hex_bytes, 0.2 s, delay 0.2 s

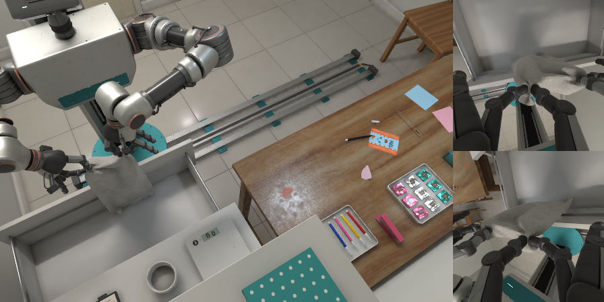R -442 902 440, 52 82 24, -75 57 -33, 0, tips 0 -10 145, 23 100 132, 0 7 145, -23 99 132. L -325 889 493, -15 98 -14, -94 -18 -28, 1, tips 0 11 145, 23 -99 132, 0 -7 144, -23 -99 132. Base. Camera 1857, 1 87 49, 100 -1 0

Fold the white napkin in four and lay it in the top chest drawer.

800800800800800800FFF800800800800800800800800800800800800800800800800800800FFF800800800800800800800800800800800800800800800
